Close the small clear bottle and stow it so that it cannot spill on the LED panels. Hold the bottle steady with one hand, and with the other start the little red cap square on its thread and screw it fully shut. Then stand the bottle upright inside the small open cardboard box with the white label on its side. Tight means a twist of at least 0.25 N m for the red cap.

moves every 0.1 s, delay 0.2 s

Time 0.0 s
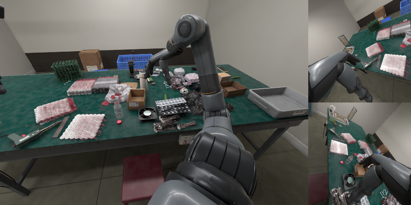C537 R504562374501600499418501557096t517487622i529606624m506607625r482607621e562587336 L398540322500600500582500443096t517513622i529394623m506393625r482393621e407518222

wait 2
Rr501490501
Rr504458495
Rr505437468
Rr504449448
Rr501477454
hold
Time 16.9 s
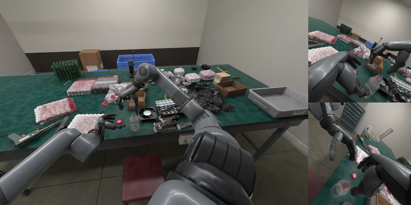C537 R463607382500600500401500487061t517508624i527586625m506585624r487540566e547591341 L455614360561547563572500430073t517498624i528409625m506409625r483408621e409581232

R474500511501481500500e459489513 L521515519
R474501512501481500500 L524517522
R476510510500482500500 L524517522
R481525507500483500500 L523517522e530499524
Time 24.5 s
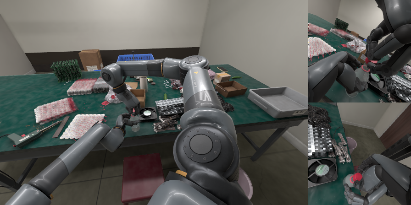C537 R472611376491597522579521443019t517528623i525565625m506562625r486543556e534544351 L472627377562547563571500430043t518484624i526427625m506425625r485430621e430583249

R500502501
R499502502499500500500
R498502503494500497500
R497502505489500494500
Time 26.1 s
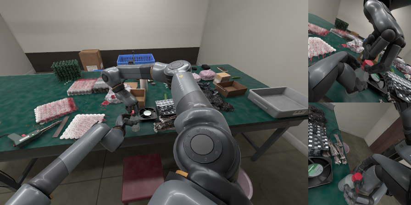C537 R472614377500600500578500438018t517528623i525564625m506560624r486543557e523549353 L472627377562547563572500430041t516483623i526427625m506424625r485429621e430583249

R499501501500545501500
R500501501500549501500
R500502501500551501500
R500501501500551501500
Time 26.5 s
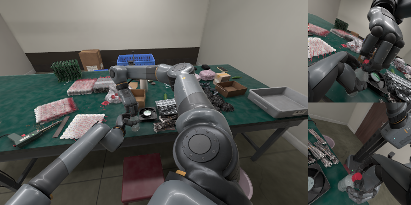C537 R471615377500600500534500406018t517528623i525564625m506560624r486543556e530551353 L472627377562547563572500430040t516483624i526427625m506425625r485429621e430583249

R500501500500550501500
R500501500500550501500
R499501500500550501500
R499501500499551501500
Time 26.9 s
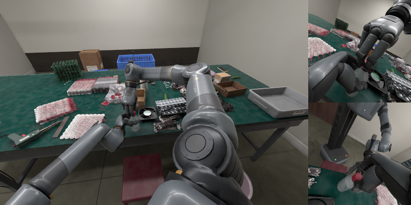C537 R471615378501600500460501408017t516528623i525564625m506560624r486543556e545548350 L472627377562547563571500430040t516483624i526428625m506425625r485429621e430583249

R500501500499551501500
R500501500500550501500
R500501500500548500500
R500501500500540501500
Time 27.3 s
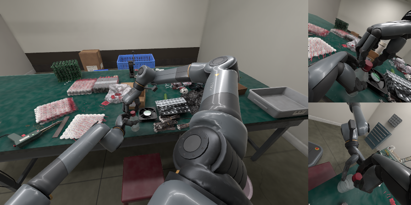C537 R471615378501600500408500461017t516528623i525564625m506560624r486543556e560538342 L472627377562547563572500430040t516483624i526427625m506425625r485429621e430583249

R499501500500530501500
R499501500500517501500
hold
hold
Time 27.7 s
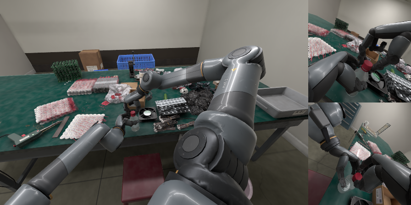C537 R472615378500600500401500513017t516528623i525564625m506560624r486543556e565533336 L472627377562547563572500430040t516483623i526427625m506425625r485430621e430583249

hold
Rt503517495i499490497m500494498
Rt501500500i500499500m500499500 Lt504467490m500513496
Rt500499500i500501500m500501500
